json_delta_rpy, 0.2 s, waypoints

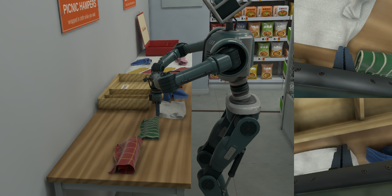R 424 -132 30, 0 1 -100, 3 -100 -1, 2. L 413 54 24, -1 0 -100, -3 100 0, 2. Base. Camera 226 1697 706, 14 -93 -34, -99 -13 -4

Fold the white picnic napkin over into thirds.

{"right": {"position": {"x": -0.9, "y": -2.6, "z": 4.3}, "rotation": {"roll": 0.0, "pitch": 0.1, "yaw": -0.1}, "grip": 0.05}, "left": {"position": {"x": -1.0, "y": -1.7, "z": 9.0}, "rotation": {"roll": -0.4, "pitch": -0.1, "yaw": 0.3}, "grip": 0.00}, "base": {"forward": -0.1, "left": 0.0, "turn_left": 0.0}}
